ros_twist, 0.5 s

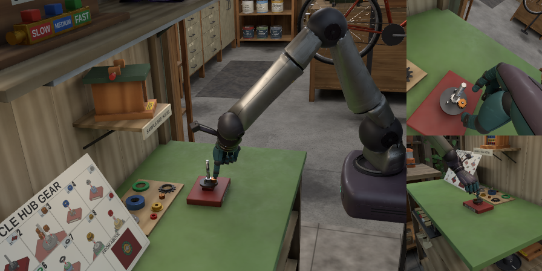R 532 56 91, 24 4 -97, 15 -99 0, 26, tips 15 18 124, 15 75 125, 6 44 74, -10 41 66, -21 40 59. Base. Camera 157 1264 770, 30 -87 -40, -95 -29 -7

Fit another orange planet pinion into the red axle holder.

twist: {linear: {x: 0.057, y: 0.047, z: 0.108}, angular: {x: -0.04, y: 0.13, z: 0.59}}
gripper: {position: 0.026}
thumb: {thumb_x: 0.000, thumb_y: 0.000, thumb_z: 0.000}
index: {index_x: 0.000, index_y: 0.000, index_z: 0.000}
middle: {middle_x: 0.000, middle_y: 0.000, middle_z: 0.000}
ring: {ring_x: 0.000, ring_y: 0.000, ring_z: 0.000}
little: {little_x: -0.001, little_y: -0.002, little_z: -0.001}
cmd_vel: {linear: {x: 0.000, y: 0.000}, angular: {z: 0.000}}
